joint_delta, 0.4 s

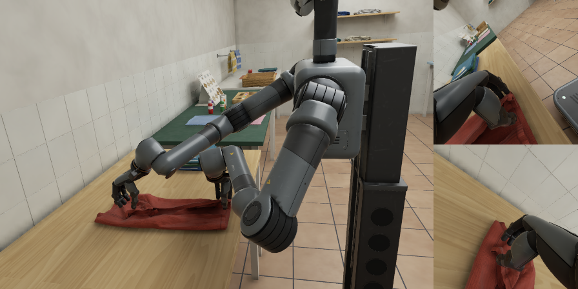R joints 66 -1 -69 51 23 -72 83, 672 124 70, 4 0 -100, 98 -19 4, 31, tips 17 23 124, 26 70 125, 6 70 124, -15 70 121. L joints 19 48 -54 132 54 -61 -17, 360 14 36, 0 -1 -100, -7 100 -1, 44, tips 17 -17 123, 26 -77 124, 6 -77 125, -15 -77 121. Torso joints 668. Base. Camera 132 970 586, 23 -92 -33, -97 -22 -7

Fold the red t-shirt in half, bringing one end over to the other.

R503525518553503476476505t500497500i500502500m500503500r500503500 L490539527531523498498500t500500500i500500500m500500500r500500500 B500500500
